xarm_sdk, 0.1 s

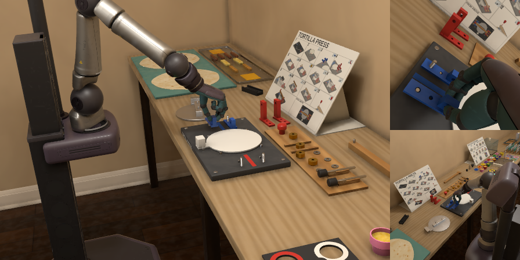R 465 -207 73, 2 3 -100, 100 1 2, 9, tips 15 34 124, 23 58 125, 7 58 125, -10 42 56, -22 42 51. Base. Camera 34 -1705 682, 22 90 -39, 96 -26 -7
arm.set_servo_cartesian([465.3, -206.9, 73.1, 178.6, -1.8, 90.9])
arm.set_gripper_position(79)
arm.move_thumb(15.3, 34.0, 124.0)
arm.move_index(23.3, 58.2, 125.4)
arm.move_middle(6.7, 57.6, 125.1)
arm.move_ring(-10.0, 42.1, 56.2)
arm.move_little(-22.0, 42.1, 51.0)
base.move(0.0, 0.0, 0.0)

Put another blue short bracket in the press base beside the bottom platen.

arm.set_servo_cartesian([464.8, -206.9, 66.5, 178.6, -1.8, 90.9])
arm.set_gripper_position(0)
arm.move_thumb(17.0, 50.1, 118.6)
arm.move_index(22.6, 50.7, 122.0)
arm.move_middle(6.0, 49.2, 121.2)
arm.move_ring(-10.2, 42.3, 56.1)
arm.move_little(-21.5, 41.7, 51.2)
